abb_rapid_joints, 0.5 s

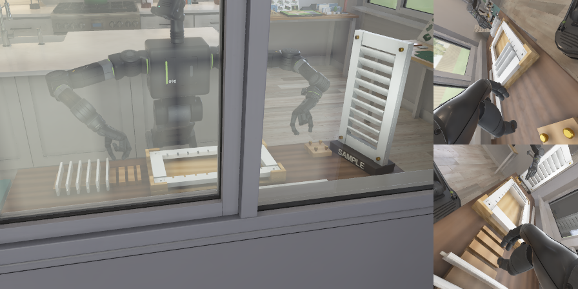R joints 69 73 -70 97 116 -63 -78, 452 -327 881, 21 1 -98, 5 100 2, 22, tips 15 29 125, 24 66 125, 6 65 125, -10 40 66, -22 39 59. L joints 67 84 -67 87 126 -61 -101, 462 458 907, 42 5 -91, -12 99 0, 53, tips 15 -13 124, 24 -81 126, 6 -81 125, -10 -40 66, -22 -39 59. Torso joints 255. Base. Camera 1936 -357 1653, -86 25 -45, 27 96 1
T_ROB_R: MoveAbsJ [69.2,73.5,-70.0,96.8,116.2,-63.0,-77.8], vmax, fine, tool0;
T_ROB_R: g_MoveTo 21.9;
T_ROB_R: Set_thumb [14.9,28.5,124.7];
T_ROB_R: Set_index [23.5,65.7,125.2];
T_ROB_R: Set_middle [6.0,65.1,124.7];
T_ROB_R: Set_ring [-9.9,40.3,66.0];
T_ROB_R: Set_little [-21.6,38.7,59.3];
T_ROB_L: MoveAbsJ [66.9,84.3,-67.3,87.3,125.7,-60.8,-100.5], vmax, fine, tool0;
T_ROB_L: g_MoveTo 53.1;
T_ROB_L: Set_thumb [14.8,-12.8,124.2];
T_ROB_L: Set_index [23.7,-80.5,125.5];
T_ROB_L: Set_middle [6.2,-81.4,125.2];
T_ROB_L: Set_ring [-9.8,-40.0,66.4];
T_ROB_L: Set_little [-21.6,-39.2,59.1];
Set_torso [254.9];
Set_base [0.0,0.0,0.0];

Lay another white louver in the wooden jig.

T_ROB_R: MoveAbsJ [65.5,75.5,-69.5,91.4,118.1,-64.0,-86.6], vmax, fine, tool0;
T_ROB_R: Set_thumb [15.0,28.4,124.8];
T_ROB_R: Set_index [23.5,65.8,125.2];
T_ROB_R: Set_middle [6.0,64.9,124.7];
T_ROB_R: Set_ring [-10.0,40.6,65.5];
T_ROB_R: Set_little [-21.5,39.5,59.0];
T_ROB_L: MoveAbsJ [66.9,84.3,-67.3,87.4,125.7,-60.8,-100.5], vmax, fine, tool0;
T_ROB_L: g_MoveTo 53.5;
T_ROB_L: Set_thumb [14.6,-13.1,124.2];
T_ROB_L: Set_index [23.7,-80.4,125.5];
T_ROB_L: Set_middle [6.2,-81.2,125.7];
T_ROB_L: Set_ring [-9.9,-39.4,65.8];
T_ROB_L: Set_little [-21.1,-39.4,58.7];
Set_base [0.1,0.0,0.0];
